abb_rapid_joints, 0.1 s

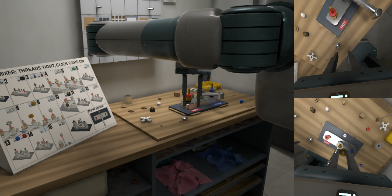R joints 94 39 -88 107 -86 94 -137, 582 -184 153, 0 0 -100, 42 -91 0, 29. L joints 88 19 -90 119 -92 91 -122, 462 9 97, 0 0 -100, -67 -74 0, 41. Torso joints 653. Base. Camera -225 639 398, 81 -50 -29, -53 -85 0
T_ROB_R: MoveAbsJ [93.5,39.0,-87.6,107.1,-86.2,93.5,-136.6], vmax, fine, tool0;
T_ROB_R: g_MoveTo 28.9;
T_ROB_L: MoveAbsJ [88.2,18.8,-89.7,119.1,-91.7,90.5,-121.7], vmax, fine, tool0;
T_ROB_L: g_MoveTo 40.6;
Set_torso [653.0];
Set_base [0.0,0.0,0.0];

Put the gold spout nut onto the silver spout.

T_ROB_R: MoveAbsJ [92.8,36.1,-87.5,105.9,-87.3,92.9,-142.6], vmax, fine, tool0;
T_ROB_R: g_MoveTo 19.0;
T_ROB_L: MoveAbsJ [88.2,18.8,-89.8,119.1,-91.6,90.7,-121.8], vmax, fine, tool0;
Set_base [-0.1,0.1,0.0];
